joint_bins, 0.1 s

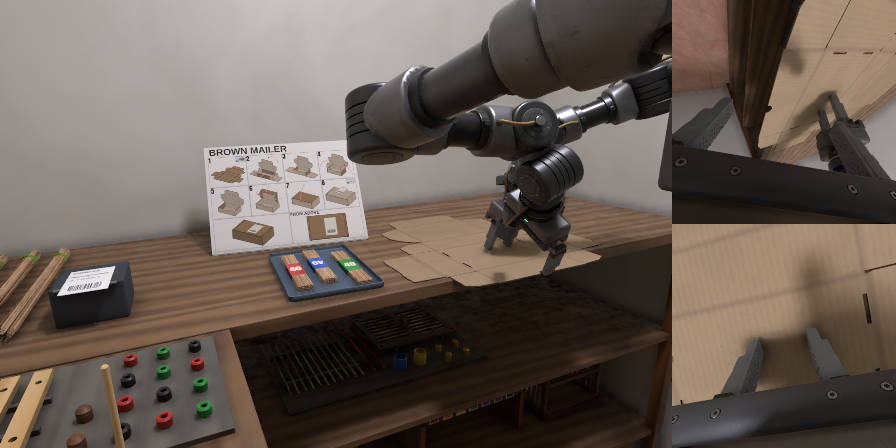R joints 79 16 -106 77 -58 -27 -28, 636 -142 18, 40 -2 -92, -5 -100 0, 50. L joints 72 14 -99 122 -62 -56 84, 442 -15 88, 49 -42 -77, 85 1 53, 110. Torso joints 765. Base. Camera -121 651 362, 88 -40 -26, -43 -90 -4

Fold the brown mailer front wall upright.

128 129 129 132 123 131 132 116 128 128 128 128 128 128 128 255 128 128 128 128
